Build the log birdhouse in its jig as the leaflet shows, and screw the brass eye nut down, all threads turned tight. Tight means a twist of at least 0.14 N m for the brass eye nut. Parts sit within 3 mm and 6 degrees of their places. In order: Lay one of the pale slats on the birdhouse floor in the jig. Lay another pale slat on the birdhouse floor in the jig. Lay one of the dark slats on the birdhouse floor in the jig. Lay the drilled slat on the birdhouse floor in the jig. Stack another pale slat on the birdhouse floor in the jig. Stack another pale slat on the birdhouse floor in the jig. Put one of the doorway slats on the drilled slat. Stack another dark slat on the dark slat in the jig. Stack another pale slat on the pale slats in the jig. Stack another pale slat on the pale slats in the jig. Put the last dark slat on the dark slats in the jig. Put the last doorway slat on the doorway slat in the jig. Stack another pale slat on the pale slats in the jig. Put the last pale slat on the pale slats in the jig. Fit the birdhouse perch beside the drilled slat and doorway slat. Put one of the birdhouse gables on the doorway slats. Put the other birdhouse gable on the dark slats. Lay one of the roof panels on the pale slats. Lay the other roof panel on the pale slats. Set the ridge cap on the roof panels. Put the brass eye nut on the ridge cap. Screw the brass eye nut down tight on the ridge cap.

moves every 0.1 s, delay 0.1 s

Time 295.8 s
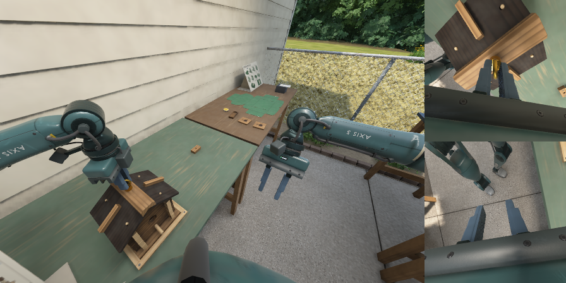C538 R540596305471587460419500558034e617551284 L436594309500600500503500600013e376551267 E495538

L500500500500562501500
L500500500500559501500
L500500500500545500500
L500500500500530500500
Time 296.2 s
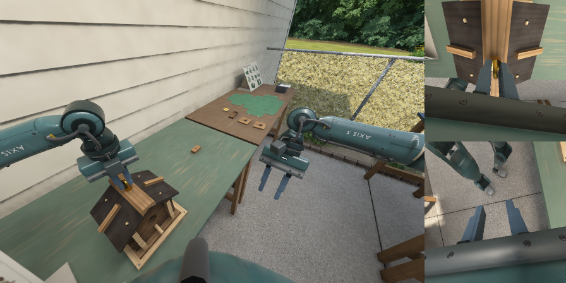C538 R540596305471587460419500558034e616551284 L436594309500600500579500561013e375551267 E495538

L500500500500522500500
L500500500500520500500
L500500500500520500500
L500500500500523500500
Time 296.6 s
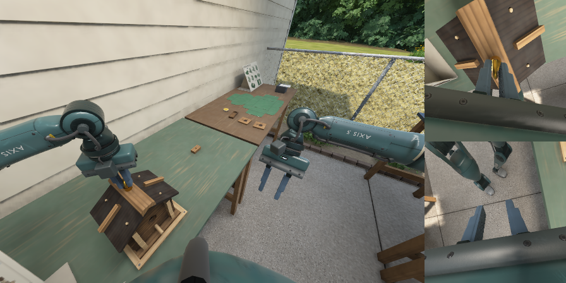C538 R540596305471587460419500558034e616551284 L436594309500600500596500527013e375551266 E495538

L500500500500537501500
L500500500500551501500
L500501500499559500500e500497500
L500501500499561500500
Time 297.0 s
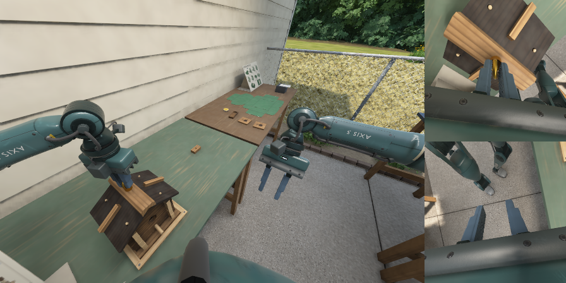C538 R540596305471587460419500558034e616551284 L436594309500600500593500465013e375551267 E495538

L500500500500562500500
L500500500500562500500
L500500500500562501500
L500500500500562501500
